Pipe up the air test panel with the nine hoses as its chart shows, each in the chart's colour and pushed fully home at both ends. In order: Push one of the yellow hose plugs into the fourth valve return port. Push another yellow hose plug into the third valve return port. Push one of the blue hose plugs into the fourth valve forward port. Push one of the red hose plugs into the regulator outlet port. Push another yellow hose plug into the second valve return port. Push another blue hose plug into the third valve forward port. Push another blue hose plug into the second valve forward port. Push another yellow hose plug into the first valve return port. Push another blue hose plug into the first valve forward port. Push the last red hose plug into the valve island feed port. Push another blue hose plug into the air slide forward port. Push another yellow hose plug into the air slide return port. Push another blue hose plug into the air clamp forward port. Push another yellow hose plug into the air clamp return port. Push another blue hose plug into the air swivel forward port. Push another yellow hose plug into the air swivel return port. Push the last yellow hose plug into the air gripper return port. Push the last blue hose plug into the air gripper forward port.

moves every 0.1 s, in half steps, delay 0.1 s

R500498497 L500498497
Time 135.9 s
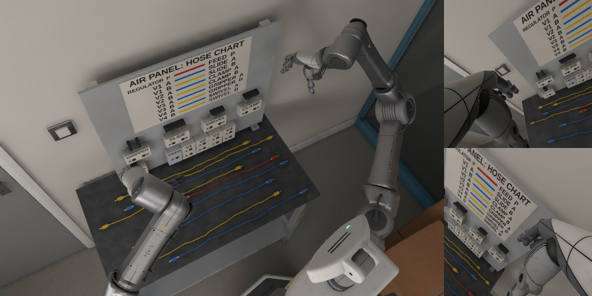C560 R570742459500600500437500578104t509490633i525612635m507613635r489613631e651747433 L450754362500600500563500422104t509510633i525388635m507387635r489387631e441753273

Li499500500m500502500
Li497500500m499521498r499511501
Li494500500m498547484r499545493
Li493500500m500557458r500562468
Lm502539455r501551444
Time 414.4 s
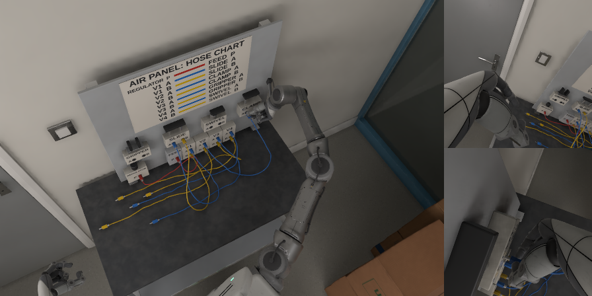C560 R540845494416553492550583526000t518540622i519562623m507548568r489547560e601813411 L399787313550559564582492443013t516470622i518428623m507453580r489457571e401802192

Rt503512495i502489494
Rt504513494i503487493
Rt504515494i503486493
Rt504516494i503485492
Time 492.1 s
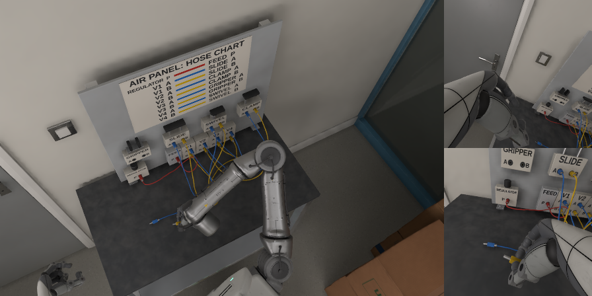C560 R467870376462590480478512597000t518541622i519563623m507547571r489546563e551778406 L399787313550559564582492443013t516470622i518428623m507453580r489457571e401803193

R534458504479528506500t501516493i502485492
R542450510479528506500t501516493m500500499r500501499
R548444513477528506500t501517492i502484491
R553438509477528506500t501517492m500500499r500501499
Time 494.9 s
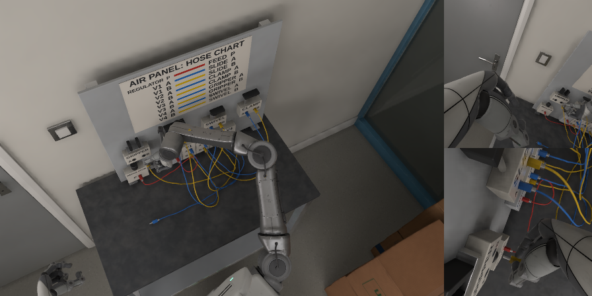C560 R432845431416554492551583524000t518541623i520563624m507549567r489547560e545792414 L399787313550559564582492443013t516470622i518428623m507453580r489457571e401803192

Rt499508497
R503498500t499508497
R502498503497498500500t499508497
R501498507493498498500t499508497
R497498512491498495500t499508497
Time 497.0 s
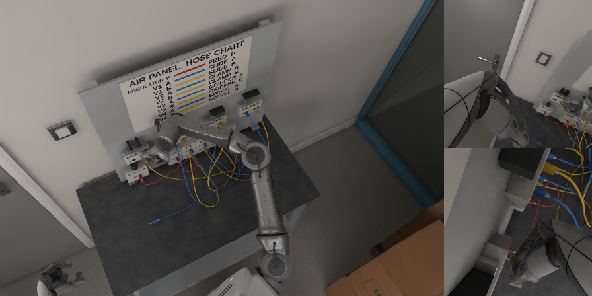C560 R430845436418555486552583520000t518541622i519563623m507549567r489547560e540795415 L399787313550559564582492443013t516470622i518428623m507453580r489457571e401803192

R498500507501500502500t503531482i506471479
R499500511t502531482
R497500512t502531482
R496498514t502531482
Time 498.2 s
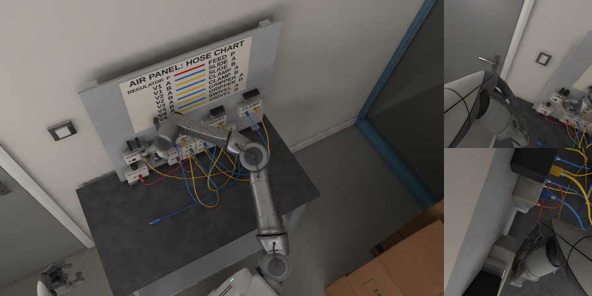C560 R428845439417555488552583521000t518541622i519563623m507549567r489547560e539796415 L399787313550559564582492443013t516470622i518428623m507453580r489457571e401803193

Rt504531482
Rt504531482
R503498500t504531482
Rt504531482
Rt504531482
Rt504531482
Rt504531482
Rt504531482
Rt504531482
Rt504531482
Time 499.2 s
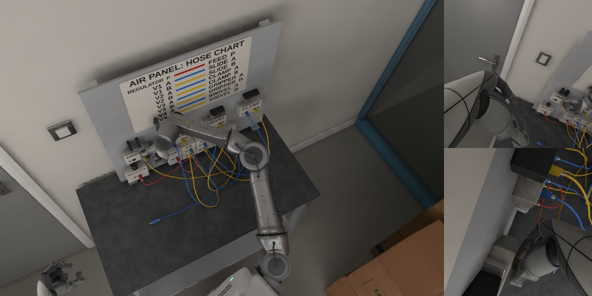C560 R428845439417555488552583521000t518542622i519563623m507549567r489547560e539796415 L399787313550559564582492443013t516470622i518428623m507453580r489457571e401803192

Rt504529483i506472480
Rt502515493i503485492
Rt500499500i500499500
R503498500i499501500
Rt500499500
Rt500499500i500501500
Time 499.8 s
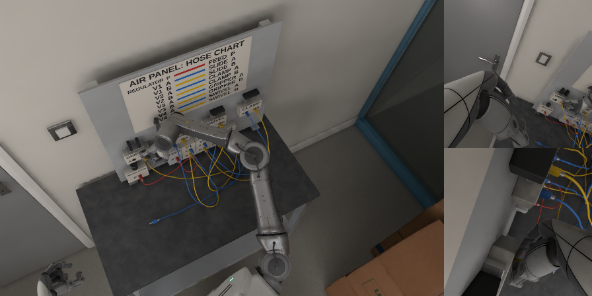C560 R429845439417555488552583520000t518540622i519564624m507549567r489547560e539796415 L399787313550559564582492443013t516470622i518428623m507453580r489457571e401803192

Rt500498500i500502500
Rt499494500i499505500m500500501r500499501
Rt498491500i498509500m500499506r500498505
Ri499507500r500497507
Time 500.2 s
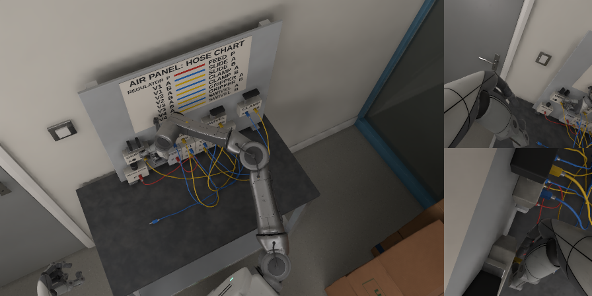C560 R428845439417555487552583520006t517536622i518568624m507549568r489546561e539796415 L399787313550559564582492443013t516470622i518428623m507453580r489457571e401803192

Ri500502500m500500506r500498507
Ri500498500m500500506r500499506
Ri500498500m500499505
Rm500499504
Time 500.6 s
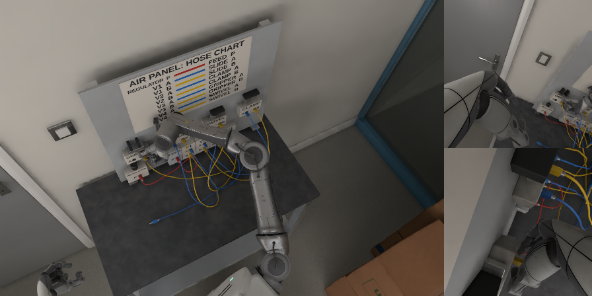C560 R428845439418555487552583520013t516530623i518572624m507548577r489543570e539796415 L399787313550559564582492443013t516470622i518428623m507453580r489457571e401803192

Rr500500501
R504498499
R507496499m500500501
R515492496
R522486493502498499500
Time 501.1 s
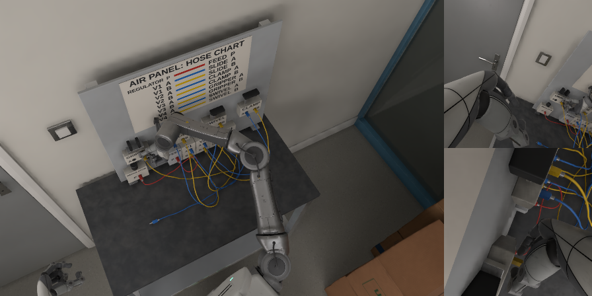C560 R429845438418555487552583521013t516530622i518571624m507547580r489543571e539796415 L399787313550559564582492443013t516470622i518428623m507453580r489457571e401803192

R527480486504494499500
R530476476507490499500
R529474466512484498500
R525474454515478496500
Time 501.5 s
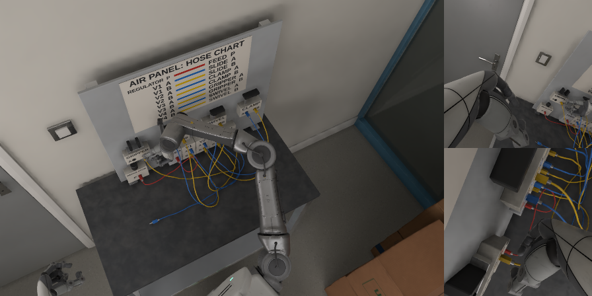C560 R435841434419556485551581527013t516530622i518571624m507547580r489543571e545793414 L399787313550559564582492443013t516470622i518428623m507453580r489457571e401803192

R520474451518474493500
R516480449521472494500
R512486447520470497500
R508492445519470495500
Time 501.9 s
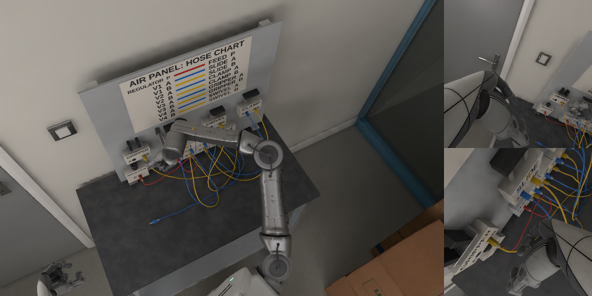C560 R438836423424562478547574548013t516530622i518571624m507547580r489543571e550788412 L399787313550559564582492443013t516470622i518428623m507453580r489457571e401803192

R503500446519470495500
R502512448521470494500e494484489
R503520452522472495500
R504526453520472497500
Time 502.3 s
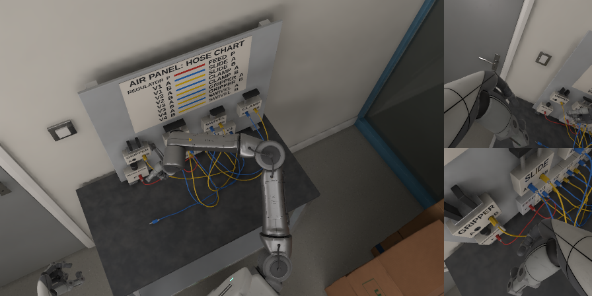C560 R439838412432568472536563568013t516530622i518571624m507547580r489543571e550784410 L399787313550559564582492443013t516470622i518428623m507453580r489457571e401803193

R505532458519470495500
R506538462519472495500
R505542465520472497500
R506544469522472495500
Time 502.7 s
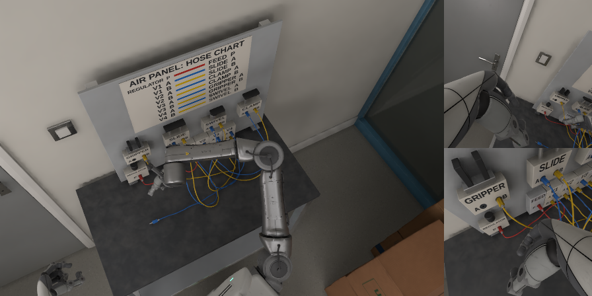C560 R440846403441575470521551584013t516530622i518571624m507547580r489543571e549783409 L399787313550559564582492443013t516470622i518428623m507453580r489457571e401803193

R508546471521470494500
R507548474519472495500e483502501
R507550477520472497500e482502499
R507550479520472497500e480506501
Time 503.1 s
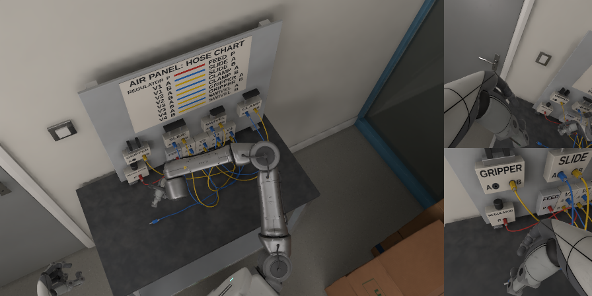C560 R441857397451582470503536593013t516530622i518571624m507547580r489543571e546784409 L399787313550559564582492443013t516470622i518428623m507453580r489457571e401803193

R505552481521472494500
R503552482522472495500
R503552485520472497500
R503552488520472497500
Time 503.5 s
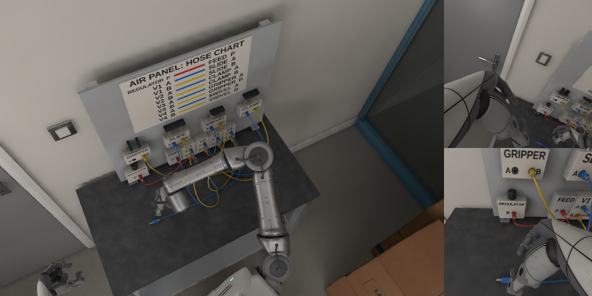C560 R442869393460588474483521596013t516530622i518571624m507547580r489543571e541785409 L399787313550559564582492443013t516470622i518428623m507453580r489457571e401803193

R503554490520472497500
R501558489519472495500
R500556490517476496500e464518500
R499550493514482499500e464518500
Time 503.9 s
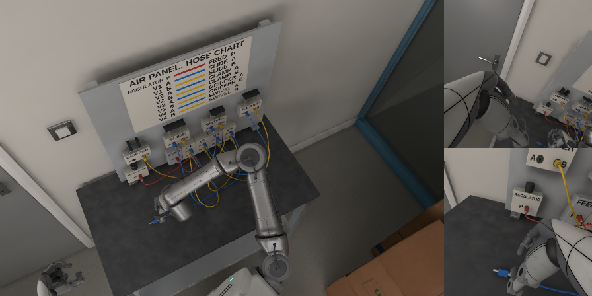C560 R442882391468592479463508593013t516530622i518571624m507547580r489543571e535789410 L399787313550559564582492443013t516470622i518428623m507453580r489457571e401803193

R499542496510486500500e471520502
R500530497507492499500e478518502
R503518498504496499500
hold
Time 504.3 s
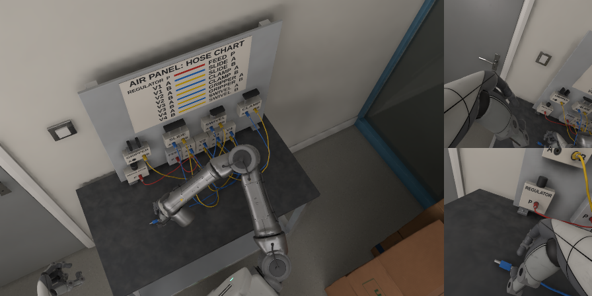C560 R441891390471594483455502589013t516530622i518571624m507547580r489543571e529793411 L399787313550559564582492443013t516470622i518428623m507453580r489457571e401803192

hold
hold
R497504500
R493510498500502500500
R492518496
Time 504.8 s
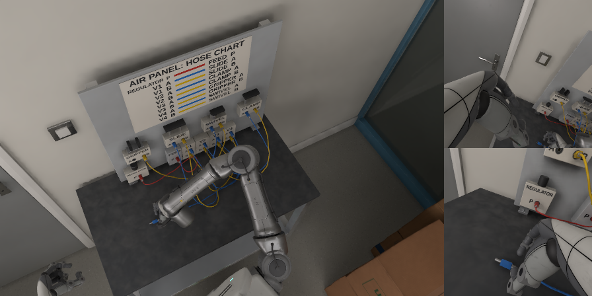C560 R441891390471594483454502589013t516530622i518571624m507547580r489543571e528794411 L399787313550559564582492443013t516470622i518428623m507453580r489457571e401803193

R489524493500502500500
R491524495
R493522495
R498514497
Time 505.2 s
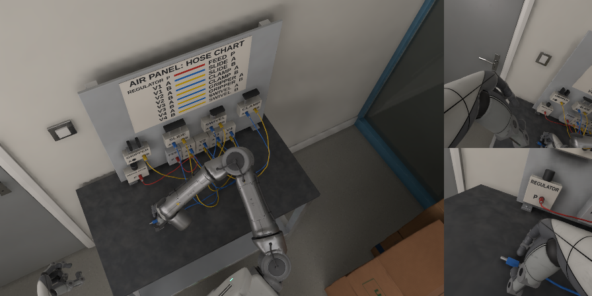C560 R438897389471594484456502590013t516530622i518571624m507547580r489543571e523797411 L399787313550559564582492443013t516470622i518428623m507453580r489457571e401803193

R499508498
hold
R502504499
hold
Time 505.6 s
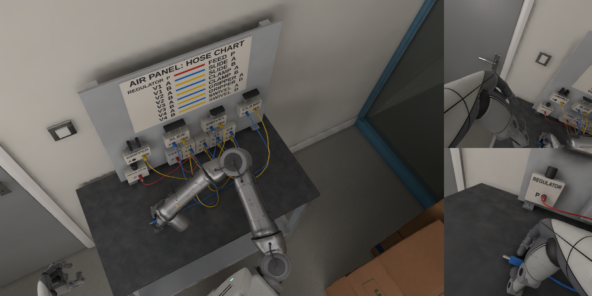C560 R437898388471594484456502590013t516530622i518571623m507547580r489543571e522799411 L399787313550559564582492443013t516470622i518428623m507453580r489457571e401803193

hold
Rt500502500i500499501
Rt501505500i500496501
hold
Rt501505500i501496500
Rt501505500i501495500
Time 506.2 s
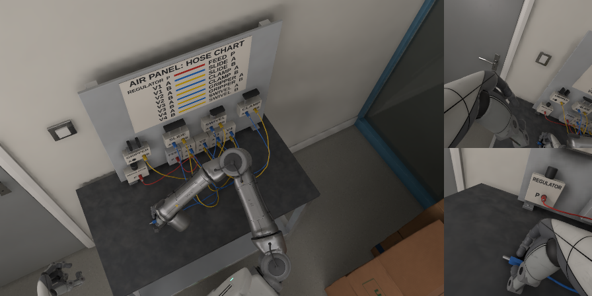C560 R437898389471594484456501590008t517534622i518568623m507547580r489543571e522799411 L399787313550559564582492443013t516470622i518428623m507453580r489457571e401803193

Rt501505500
Rt501504500i500496500
Rt501510496i502490495m500500499r500500499
Rt502522490i504479488m500500496r500500497
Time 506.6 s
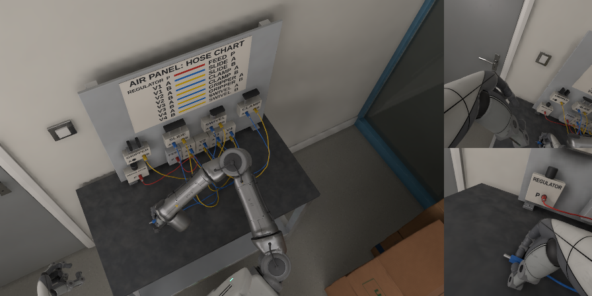C560 R437898388471594484456501590002t518538622i519565623m507547580r489543571e522799411 L399787313550559564582492443013t516470622i518428623m507453580r489457571e401803193

Rt504530484i506472481
Rt503527487i505475485m500500497r500500497
Rt502524489i504478487m500500497r500500497
R504502499t502522490i504480489m500500497r500500497
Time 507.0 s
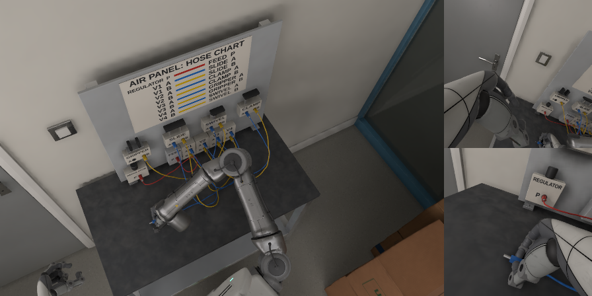C560 R437898388471594484456502590000t518540621i519562622m507547576r489543568e522799411 L399787313550559564582492443013t516470622i518428623m507453580r489457571e401803193

Rt502523490i504479488m500500497r500500497
Rt502523489m500500497r500501497
Rt502524489i504478487m500500497
Rt502525488m500501497r500501498
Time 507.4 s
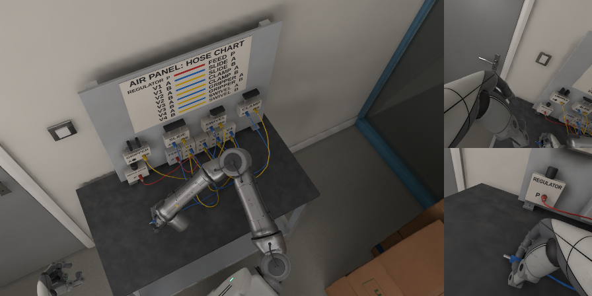C560 R437898388471594484456502590000t518540621i519562622m507547572r489544563e522799411 L399787313550559564582492443013t516470622i518428623m507453580r489457571e401803193

Rt503525488i505477486r500501498
Rt503526487i505476485
Rt503526487m500500499r500501499
R504500499t502523489i504478488
R504494499t502521490i504481489r499501499
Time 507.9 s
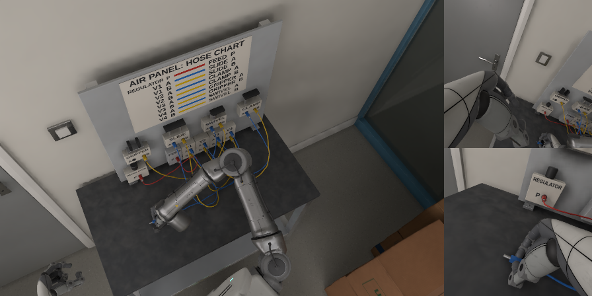C560 R437898388471594484456502590000t518541621i519562622m507548569r489545561e522799411 L399787313550559564582492443013t516470622i518428623m507453580r489457571e401803193

R506480498t501519491i503482490
R511462494t501517493i502485492m500501499r500501499
R520446487t500511496i501490496m500501498r500501499e523460490
R531436478t500506498i501495498e531452488
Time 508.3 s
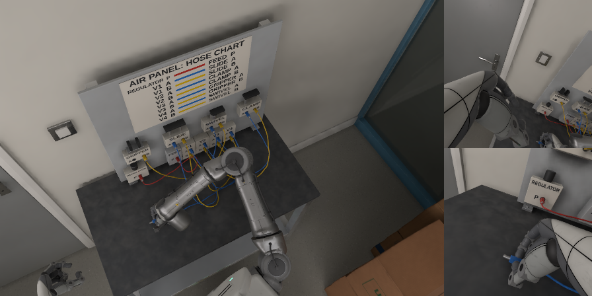C560 R438894388471594484456502590000t518540622i519562622m507548568r489547560e524796410 L399787313550559564582492443013t516470622i518428623m507453580r489457571e401803193

R548432467t500507497i501494497e541450488
R562434459t500509496i501492496e548450487
R572442453500502500500t500510495i502490495m500500501e547454485
R580450449499506498500t500512495i502489495e544458485
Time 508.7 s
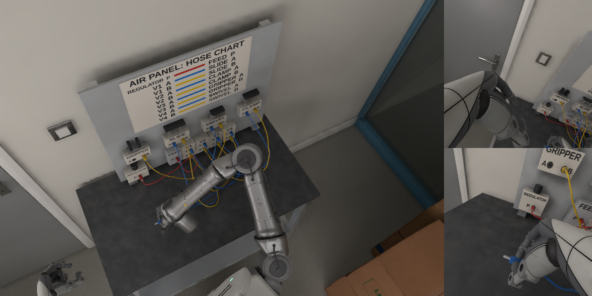C560 R448880381470594484456501590000t518540622i519562623m507549567r489547560e533785407 L399787313550559564582492443013t516470622i518428623m507453580r489457571e401803193

R581456454499512498500t501514494i503488493e536462481
R575460463499520498500t501515494i503486493r500499501e527462479
R557460475499528498500t501515494e514464476
R540456489499532498500t501515494e507466474
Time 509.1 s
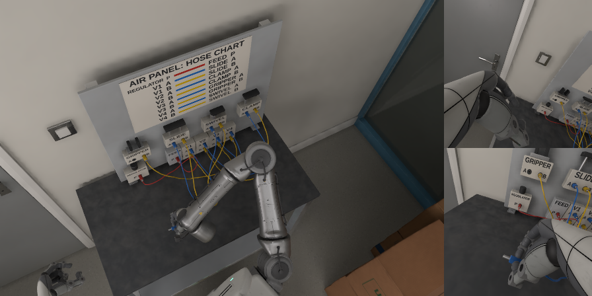C560 R464870372469594487465502594000t518540622i521562623m507549568r489547560e541776403 L399787313550559564582492443013t516470622i518428623m507453580r489457571e401803193

R537450498499536498500t501515493
R544442503499538498500t501515493
R549436510499538498500t501515493
R542434518500538497500t501515493
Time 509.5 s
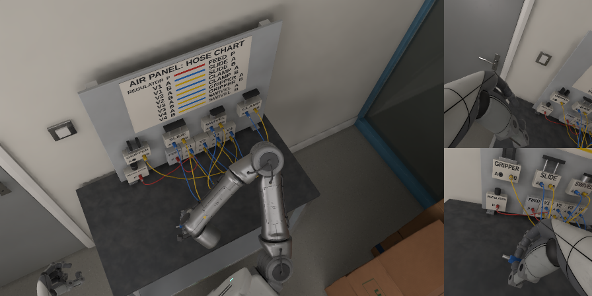C560 R473859371466594494490502599000t518541622i522562623m507549568r489546560e546768398 L399787313550559564582492443013t516470622i518428623m507453580r489457571e401803193

R508438532499538498500t501515493e518480481
R468446543499538498500t501515493e486486483
R445456549499538498500t501515493e458492485
R436462551500536500500t501515493e443496486
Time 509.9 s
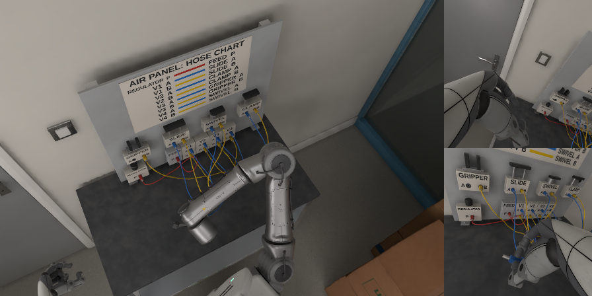C560 R474846378466594503518503598000t518541622i522562623m507549568r489546560e551764394 L399787313550559564582492443013t516470622i518428623m507453580r489457571e401803193

R433470551500536500500t501515493e432500488
R433478551500538500500t502515493e426506487
R430486551501538502500t502515493e419512488
R427492553501536502500t502515493e415518486
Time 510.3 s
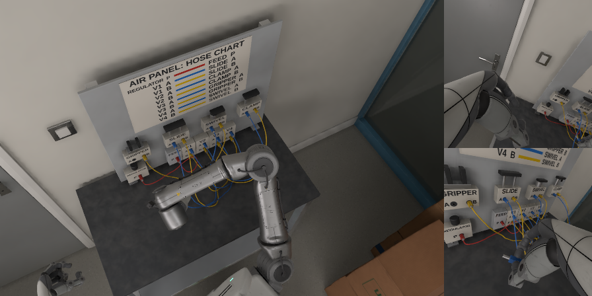C560 R459840389470595511545504589000t518541622i522562623m507549568r489546560e537764391 L399787313550559564582492443013t516470622i518428623m507453580r489457571e401803193

R427500553501536502500
R429506552501536502500
R431510555501538502500
R434514558501536502500
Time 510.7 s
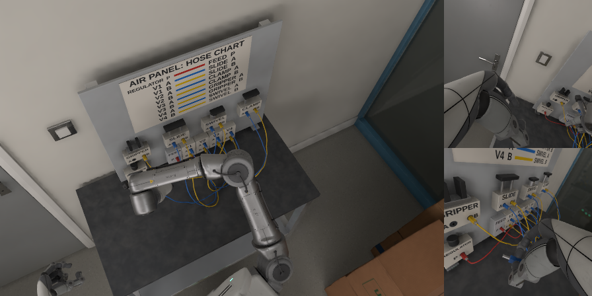C560 R443839401475595519568504573000t518541622i522562623m507549568r489546560e519769389 L399787313550559564582492444013t516470622i518428623m507453580r489457571e401803193

R439518561502534503500
R446520564504530502500
R456518561503524500500
R466514553501518502500
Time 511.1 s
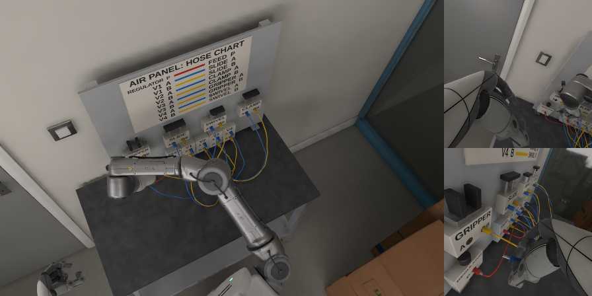C560 R429843415481595525585503552000t518541622i522562623m507549568r489546560e501781386 L399787313550559564582492444013t516470622i518428623m507453580r489457571e401803193

R477508542502510503500
R488502530
R495500519
R499498511t503512495i500488494
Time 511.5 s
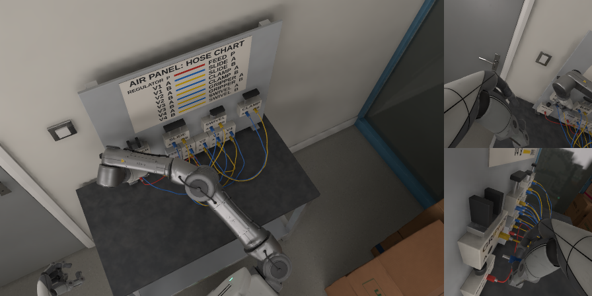C560 R423845424483595527590503544000t518541622i522562623m507549568r489546560e492789385 L399787313550559564582492443013t516470622i518428623m507453580r489457571e401803193

Rt503507497i499493497r500501499
R501498502t502505498i498495498
Rt502505498
Rt502506498i500496498
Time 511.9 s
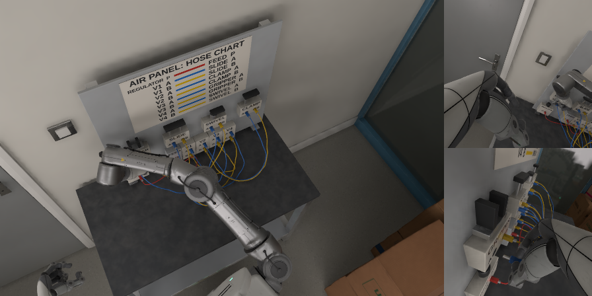C560 R422845426483595527589503545000t518540622i519562623m507549568r489547560e492790385 L399787313550559564582492443013t516470622i518428623m507453580r489457571e401803193

R504500499t503506498
Rt503508497i501494497
R504498502t503508497
R502498506t503508498r500499501
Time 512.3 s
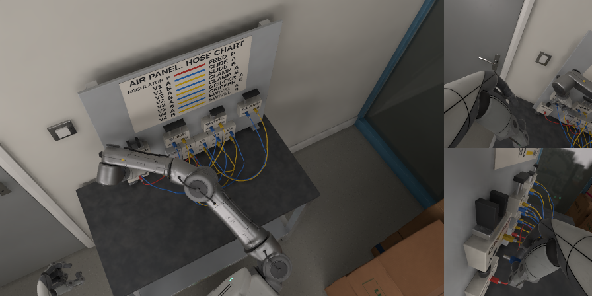C560 R422846426483595527589503545000t518540622i519563623m507549568r489547560e492790385 L399787313550559564582492443013t516470622i518428623m507453580r489457571e401803193

R499498511t503508498
R496500514499498498500t503507497
R497500515
R497498515
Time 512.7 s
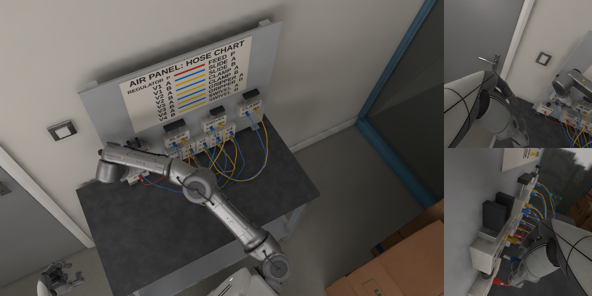C560 R421846428483595526589503545000t518540622i519563623m507549568r489546560e490792384 L399787313550559564582492443013t516470622i518428623m507453580r489457571e401803193

R499496511
R499498508
R499498506
hold
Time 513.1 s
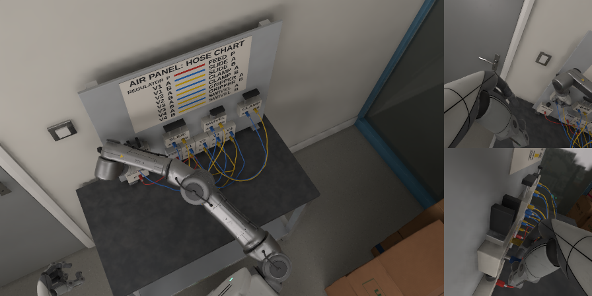C560 R420845431483595526589503545000t518540622i519563623m507549568r489546560e489794384 L399787313550559564582492443013t516470622i518428623m507453580r489457571e401803193

Rt502509497i501492497
R504500502t503511496i502490496
Rt503512495i502488495
Rt504520490i504481489m500499501
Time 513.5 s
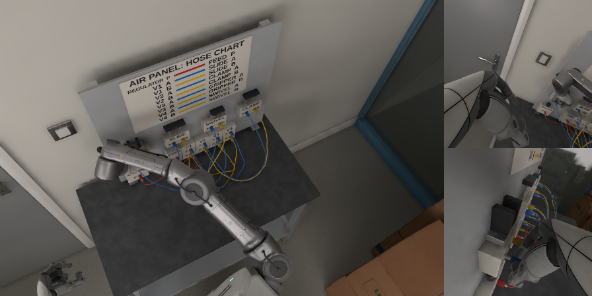C560 R420845431483595527589503545000t518540622i519563623m507549568r489546560e488794384 L399787313550559564582492443013t516470622i518428623m507453580r489457571e401803193

R502500503t505530483i506473481
R501500504t505531483i507472480
Rt505531482i507471479
R501500507t505531482m500501499
